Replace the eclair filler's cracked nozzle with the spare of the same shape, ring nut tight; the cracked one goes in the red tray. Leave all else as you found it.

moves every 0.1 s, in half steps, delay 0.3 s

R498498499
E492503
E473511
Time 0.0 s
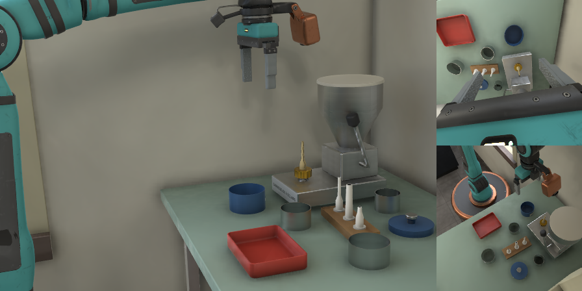C515 R519553568500600500463500593110

E443522
E411535
E380547
E356556
E340563
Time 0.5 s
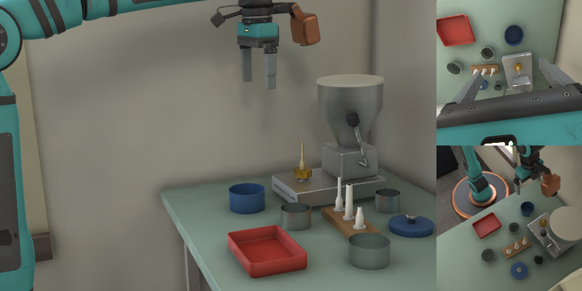C515 R519554568500600500463500593110

E334565
E338564
E351559
E372550
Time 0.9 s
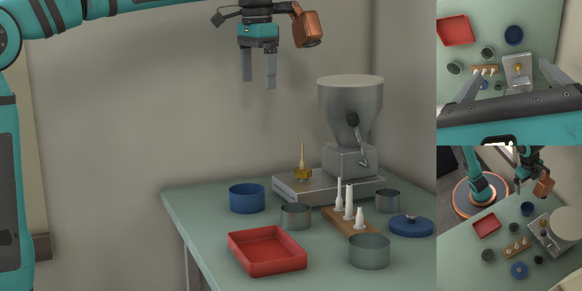C515 R519554568500600500463500593110

E401539
E436525
hold
hold
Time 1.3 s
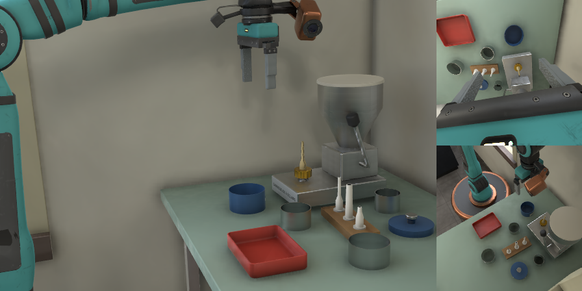C515 R519553568500600500463500593110

hold
hold
hold
hold
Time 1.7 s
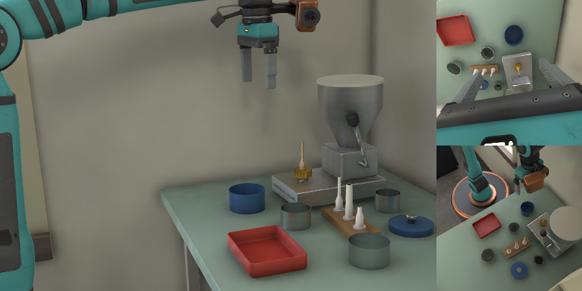C515 R519553568500600500463500593110

R501508503502504494460
R507518509505510489460
R513536516508518479460
R517550521509524473475
R522560524509528467500
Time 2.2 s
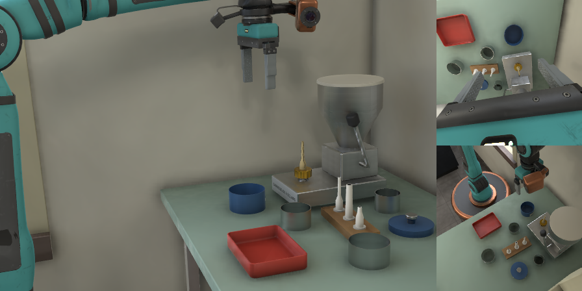C515 R520555568502600501465500594085

R521562528508532463500
R522564528508532461500
R524566528507532461500
R522566528505532461500
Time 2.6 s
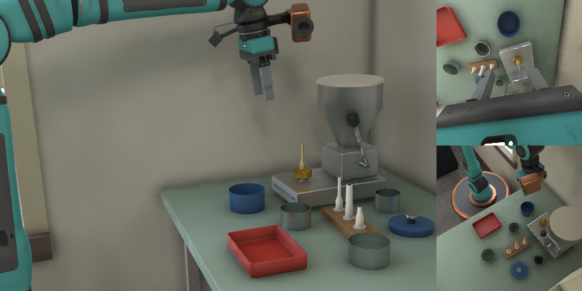C515 R523563572518598504479500598060

R523566528503532460500
R523566530500532461500
R522566530499532461500
R522566529499532462500
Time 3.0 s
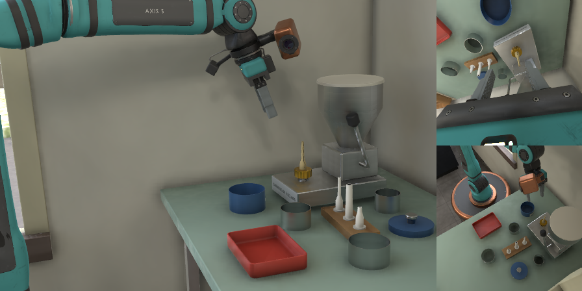C515 R527574576538592501497500600060

R522566530497530463500
R522564528495530464500
R519562528492530466500
R515550522493524471500
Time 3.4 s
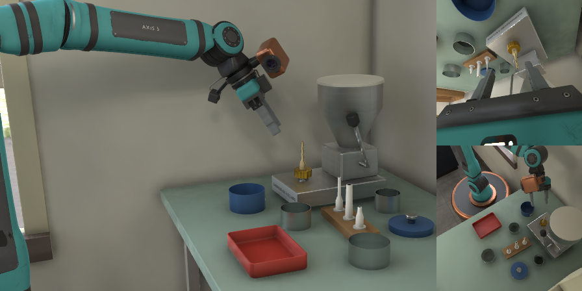C515 R532586582558581490516500599060

R511538519495518478500
R506520510498512486500
R502508504
hold
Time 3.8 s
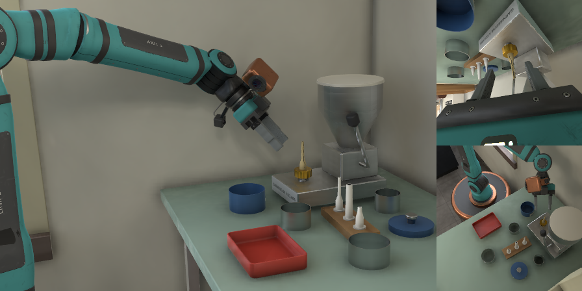C515 R534594585567572480528500596060

hold
hold
hold
hold
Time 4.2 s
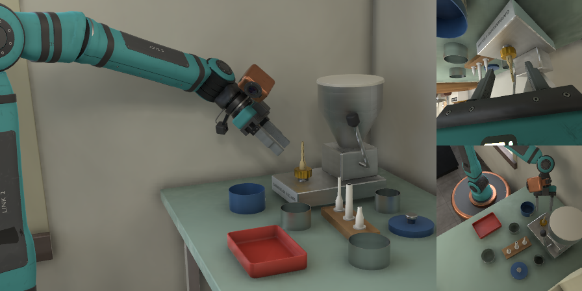C515 R534595586568570478531500595060

R498496498
R498496496
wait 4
R508510496500500500496
R520524493
R535544488
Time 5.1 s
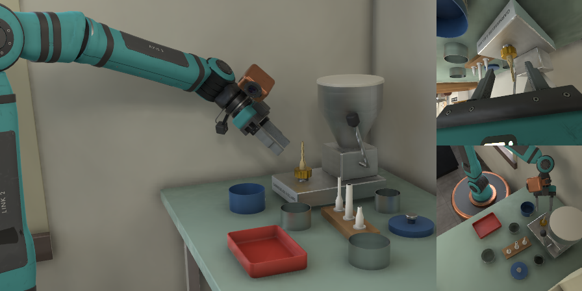C515 R534595586568570478531500595060

R545556484
R547558484500500498500
R543554484
R535544486
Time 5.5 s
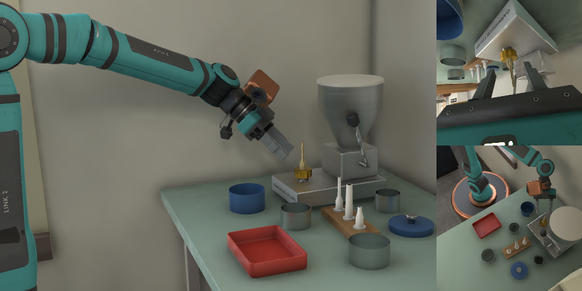C515 R539601584568570478531500595056

R525532489
R516518493
R508508496
hold
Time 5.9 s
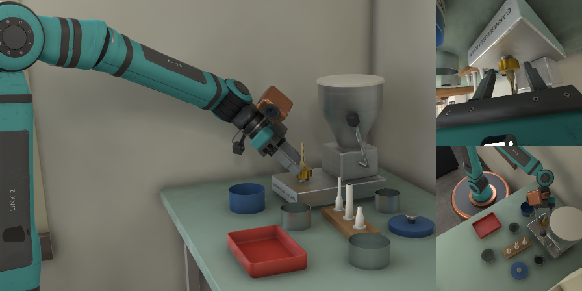C515 R545609582569569478531500595056

hold
R500498498500500500460
R500496498500500500460
R498496498500500500460
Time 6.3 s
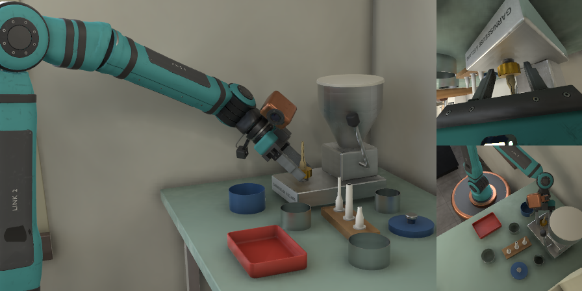C515 R546610582569569478531500595056

R498496498500500500490
R498496498500500500490
R498496498500500500490
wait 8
R498496500500492500500
R498494500500484500500
R498494500500472500500
R498494500500464500500
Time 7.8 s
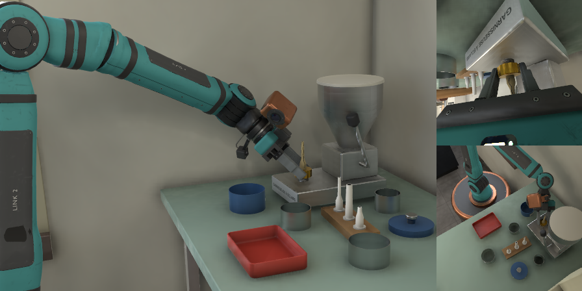C515 R546610582569569478531500595039

R498494502500456500500
R498494502500454500500
R498496502500452500500
R498496502500452500500
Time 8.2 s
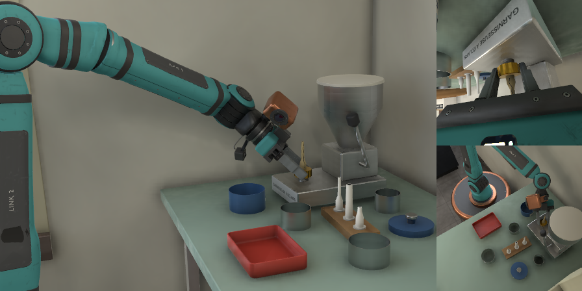C515 R546610582571569488517500599039

R498496501500454500500
R497496501500460500510
R498496499500472500504
R498496499501486498500
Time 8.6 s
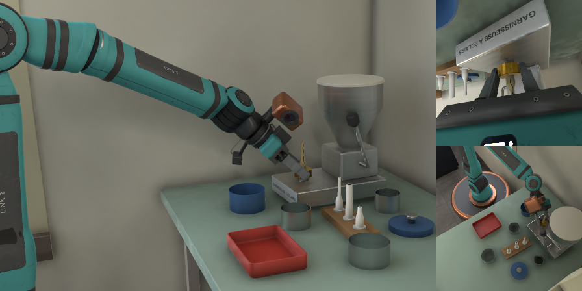C515 R546610583571570507490500600039

R496496498499500497500
R496498500500508496500
R494498499501518494500
R494498499503526490500
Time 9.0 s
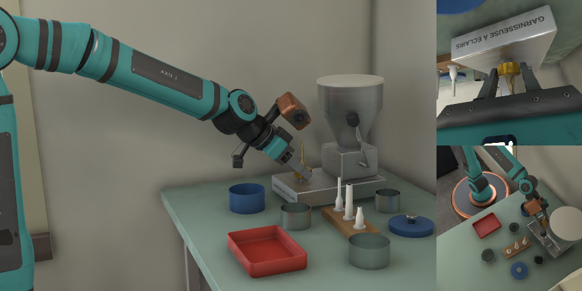C515 R546610583570569517476500597043

R492498498502534487500
R490498498502540486500
R490496498500542485500
R490496499499542485500
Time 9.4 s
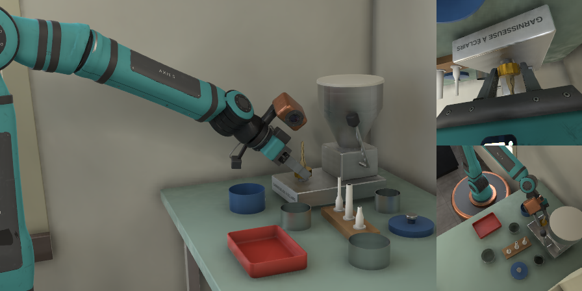C515 R546610583573567511485500599043

R493494504500540485500
R498496510498534487500
R517496506499524492500
R538498499
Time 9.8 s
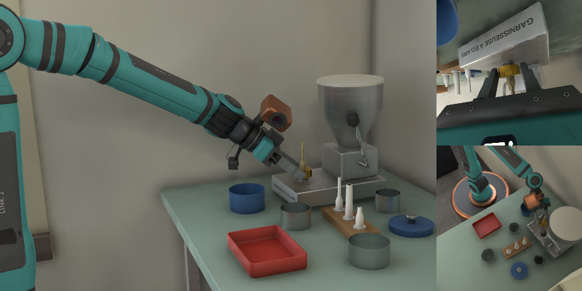C515 R544610583579561494507501600043

R558498494
R564498489
R546498481
R522498476
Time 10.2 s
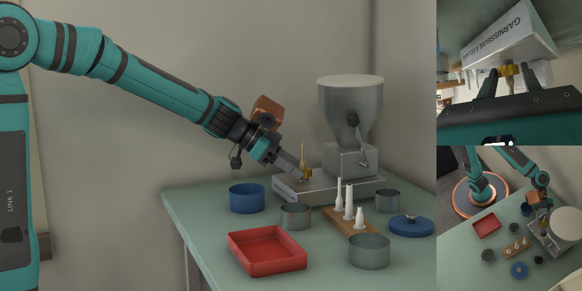C515 R547610583580557482521501598045

R486498482
R458498491
R440496503
R434496508
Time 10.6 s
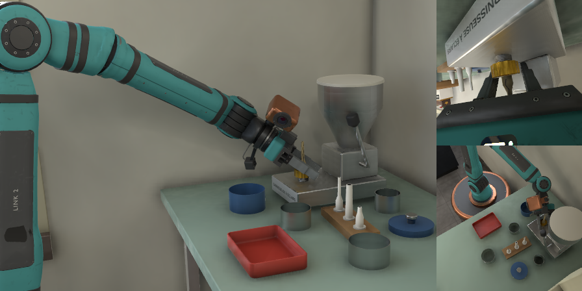C515 R554610581580557483521501598043

R452496517
R475498521500500500500
R512498514
R540498505
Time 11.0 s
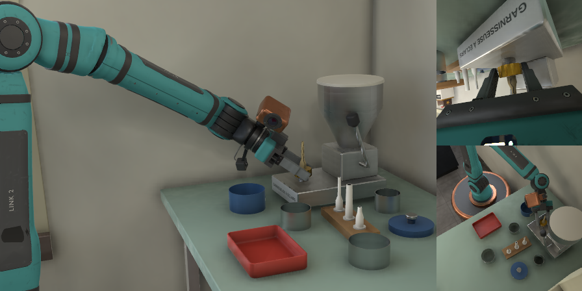C515 R546610582580557483520500598045

R558498493
R564498489
R546498481
R522498476
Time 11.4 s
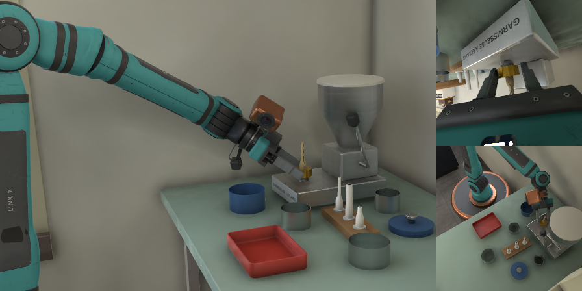C515 R547610583580557482521500598045

R486498482
R458498491
R438496503
R434496506
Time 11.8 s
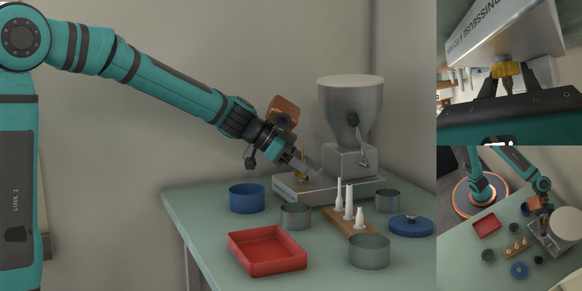C515 R554610580580557483521501598043

R448496503
hold
hold
hold
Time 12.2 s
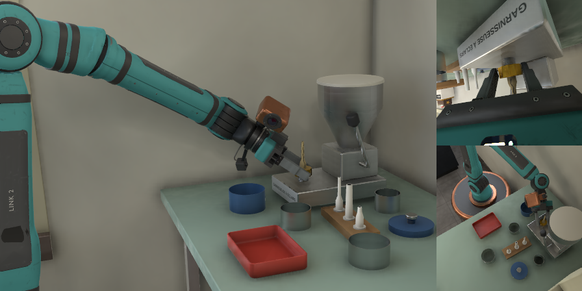C515 R546610582581557483520500598045

hold
hold
R498498506
R504500514
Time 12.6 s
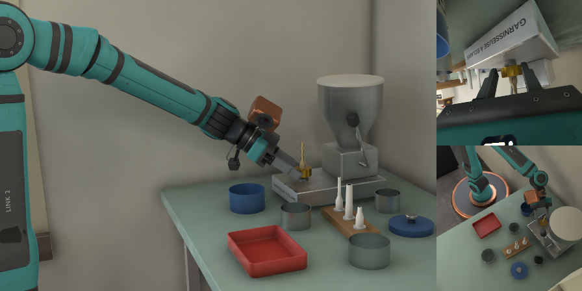C515 R544610582581557484520500598045

R522500513
R544500503
R560498494
R564498489
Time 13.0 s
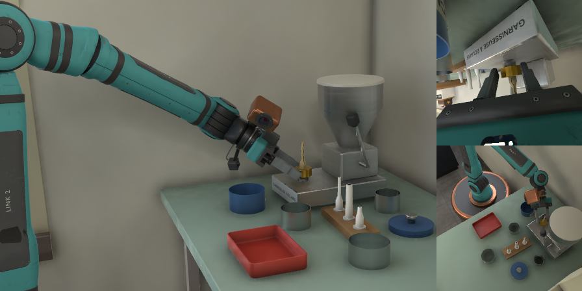C515 R544610583580557483520500598043

R546498481
R520496476
R486496482
R458496491
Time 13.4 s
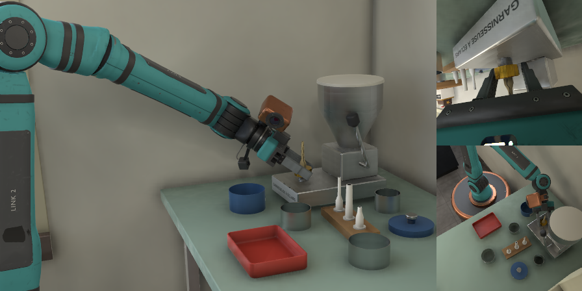C515 R552610582580557482521501598045

R440496503
R434496508
R450498515
R475498521
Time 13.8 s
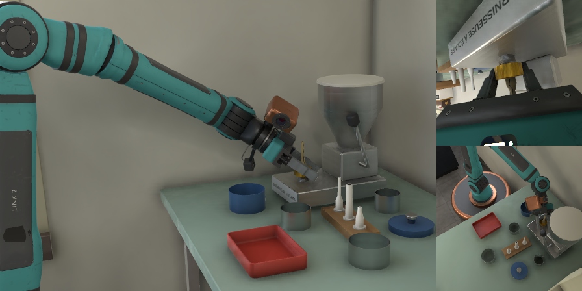C515 R551610581580557483520500598045

R512498514
R540498505
R558498493
R564498489
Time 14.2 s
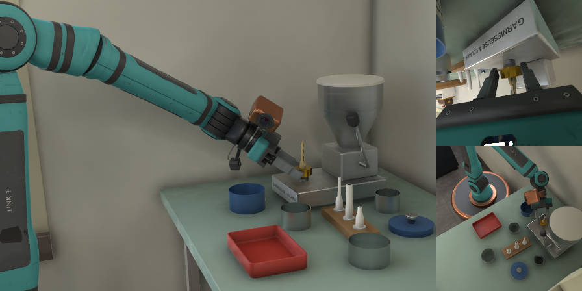C515 R544610583580557483521500598043

R546498481
R522498476
R486498482
R456496491
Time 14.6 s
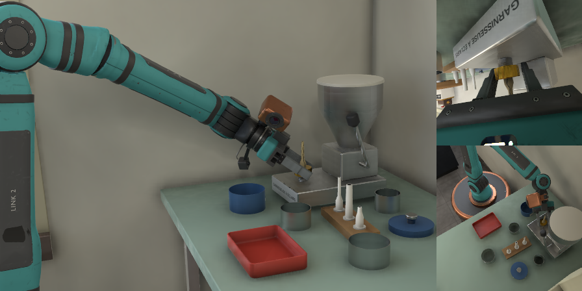C515 R552610582580557482521501598045

R438496503
R434496508
R452496515
R477498521
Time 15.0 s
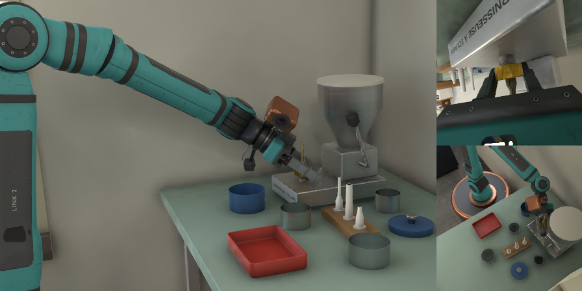C515 R551610581580557483520500598045

R512498514
R538498505
R558498493
R564498489
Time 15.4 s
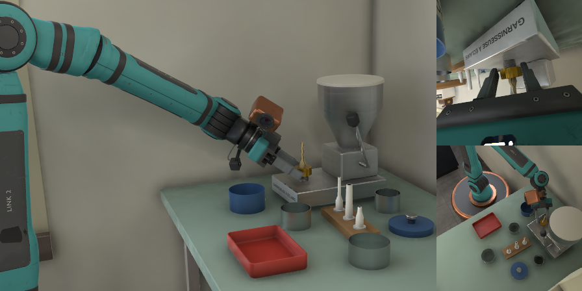C515 R544610583580557483521500598043

R546498481
R520498476
R486496482
R458496493
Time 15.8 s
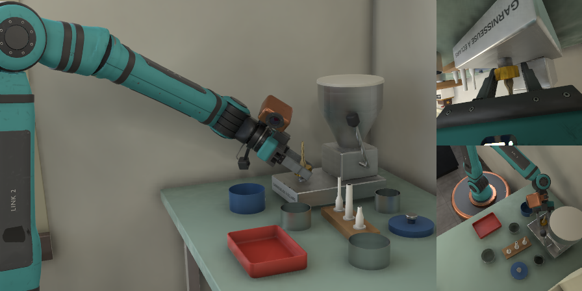C515 R552610582580557482521501598044

R440496503
R434496508
R450496515
R475498521
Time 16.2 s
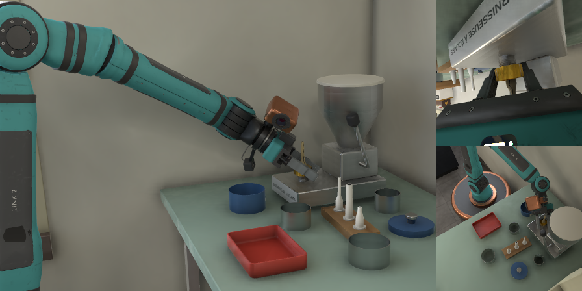C515 R550610581580557483521500598045

R512498514
R540498505
R558498493
R564498489
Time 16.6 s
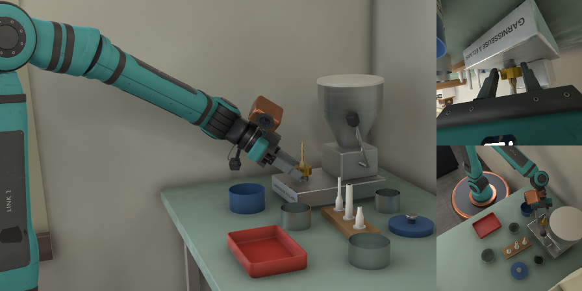C515 R544610583580557483521500598043

R546498481
R520498476
R484498482
R458496491
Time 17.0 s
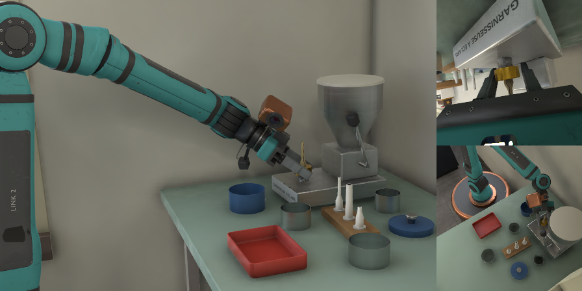C515 R552610582580557482521501598044

R440496503
R436496506
R450498503
R470498499
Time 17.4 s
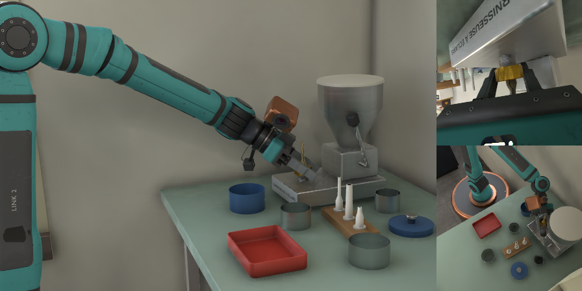C515 R551610581580557483520500598045

hold
hold
hold
hold
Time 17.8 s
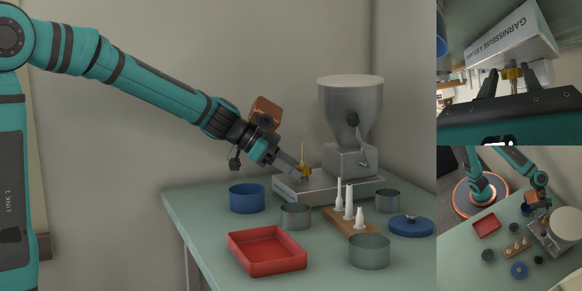C515 R544610582581557484520500598045

R500494494502502506505
R504492494504502514500
R510486498505502522500
R516484503505502528500
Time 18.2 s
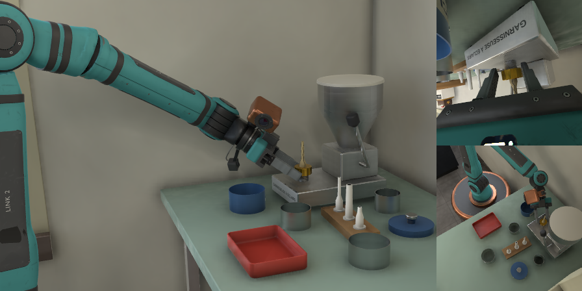C515 R543610582581557484519500598045

R516484503505502528500
R512486503505500524500
R506490502
hold
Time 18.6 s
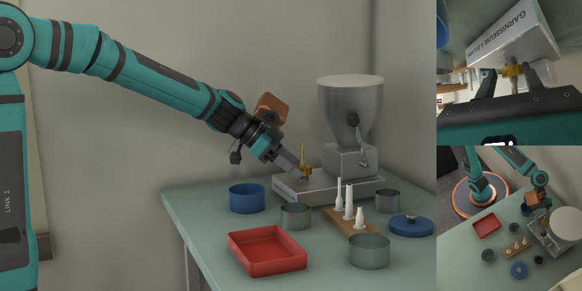C515 R545608581573566485521500598050

hold
hold
hold
R498498498500500500460
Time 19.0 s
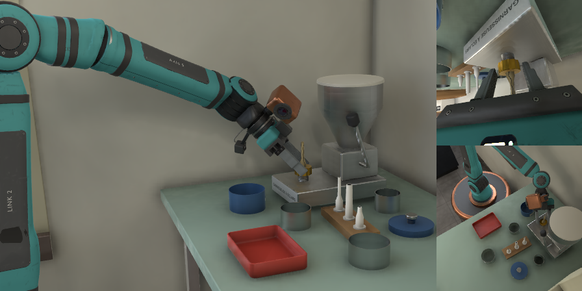C515 R546607582567573486520500598050

R498498498500500500460
R498498498500500500461
hold
R498496498500496500500
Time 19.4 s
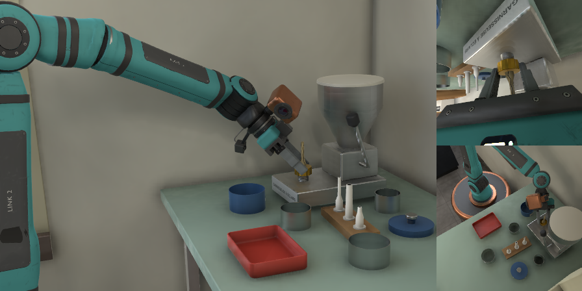C515 R546607582567573486520500598039

R498496500500490500500
R500494500500480500500
R500492500500470500500
R500490502500462500500
R498490502500462500500
R498492500500468500500
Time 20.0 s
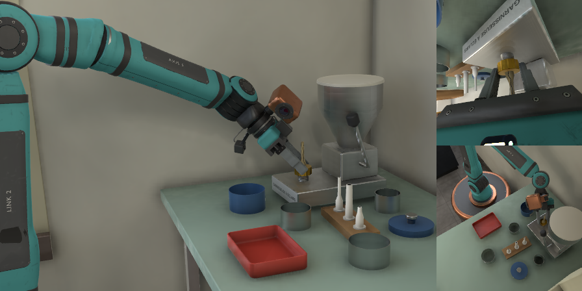C515 R546607582568573490514500599039

R498494499
hold
hold
hold
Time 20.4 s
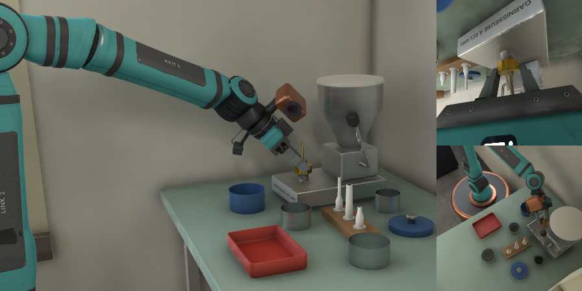C515 R546606583568573503495501600039

hold
R498478499
R498454499
R498418499
R496394499
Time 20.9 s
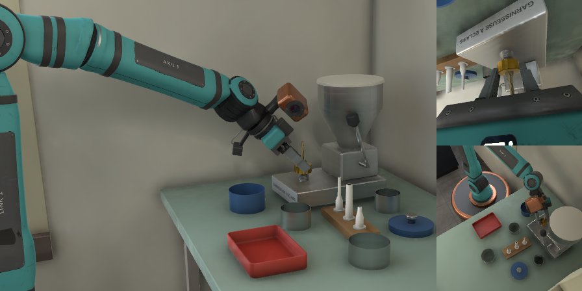C515 R546606583568573505493501600039

R496386501
R492394504501500498500
R483424513503498492500
R470458523502498488500
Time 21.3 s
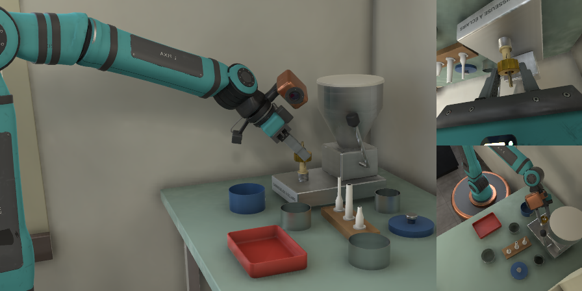C515 R546594583568573504493501600039

R448500539502496484500
R429532549501496485500
R415558555
R409576555501498498500
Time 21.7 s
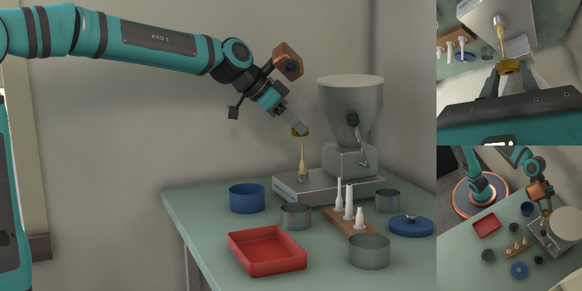C515 R544583585571570506492500600039

R410590551500500506500
R412598545500502511500
R421608538500504513500
R432612529500502513500
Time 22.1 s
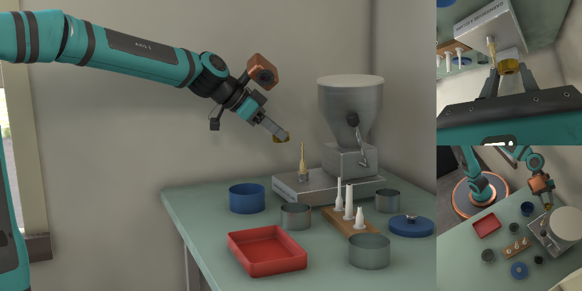C515 R531592593574567507491500600039

R453610519499502510500
R471600509499500508500
R486578504
R494554500
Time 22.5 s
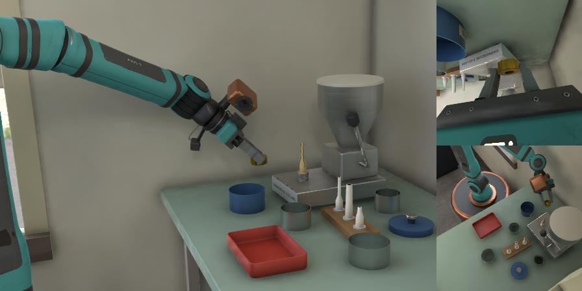C515 R519609599570571505492500600039

R496532499
R498514499500500500517
hold
hold
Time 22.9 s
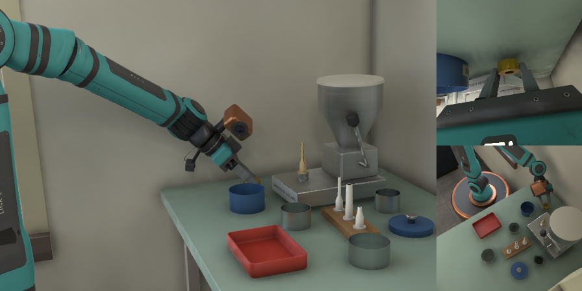C515 R517622601568573505492500600039

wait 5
R501498498
hold
hold
R494478498
R491456497500502500500
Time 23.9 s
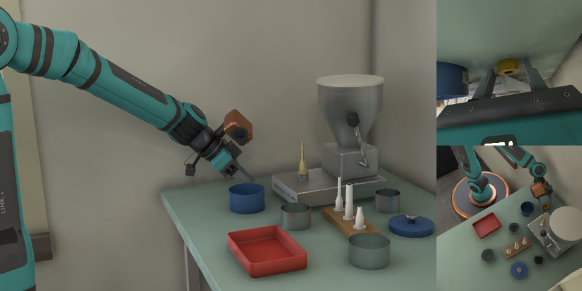C515 R517623601568573505492500600056

R494428487501506496500
R508414477501512492480
R535408459501520485500
R561408444501528479500
